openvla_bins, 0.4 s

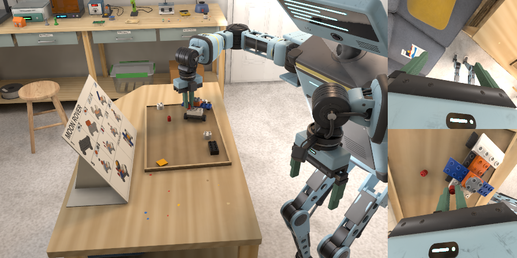R -22 -104 1509, 2 85 53, 85 -30 44, 14. L 267 130 808, 2 84 54, -47 -47 75, 110. Camera 1628, -2 -84 -54

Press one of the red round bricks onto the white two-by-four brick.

128 128 127 128 128 128 0 128 128 128 128 128 128 255
